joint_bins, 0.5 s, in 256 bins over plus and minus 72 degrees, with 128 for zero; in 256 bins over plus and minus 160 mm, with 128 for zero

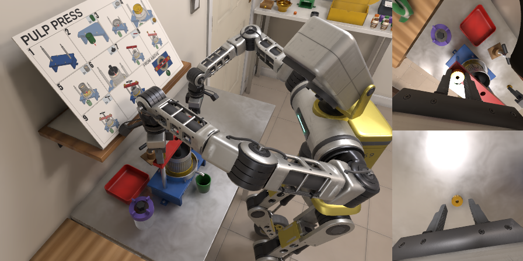R joints 109 62 -123 103 -85 72 49, 428 -331 46, -1 0 -100, 21 98 0, 51. L joints 115 9 -107 55 117 -94 46, 543 66 246, 0 0 -100, 5 -100 0, 29. Torso joints 402. Base. Camera 439 612 894, -1 -71 -71, -100 2 -1

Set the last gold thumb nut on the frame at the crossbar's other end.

122 127 127 126 125 122 128 118 128 128 128 128 128 128 128 41 128 128 128 128
